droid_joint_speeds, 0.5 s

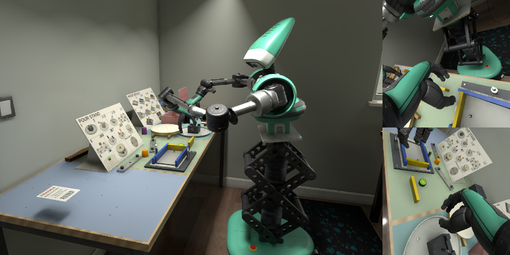R joints 93 66 -86 123 75 -55 21, 478 -144 141, 2 0 -100, 76 64 2, 22, tips 15 28 124, 24 65 126, 6 66 126, -10 40 66, -21 39 60. L joints 78 36 -63 81 111 -108 -93, 468 131 137, -2 -1 -100, 80 60 -2, 48, tips 15 -16 125, 23 -78 125, 6 -78 126, -10 -40 66, -21 -39 60. Torso joints 242. Base. Camera 242 1416 546, 15 -95 -29, -99 -16 0

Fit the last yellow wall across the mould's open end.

[0.01, 0.77, 0.04, 0.17, 0.02, -0.03, 0.14, 0.76, 0.000, 0.000, 0.000, 0.000, 0.000, 0.000, 0.000, 0.000, 0.000, 0.000, 0.000, 0.000, 0.000, 0.000, 0.000, 0.46, -0.84, -0.84, -0.66, 0.19, -0.05, -0.97, 0.50, 0.000, 0.000, 0.000, 0.000, 0.000, 0.000, 0.000, 0.000, 0.000, 0.000, 0.000, 0.000, 0.000, 0.000, 0.000, 0.000, 0.000, 0.000, 0.000]
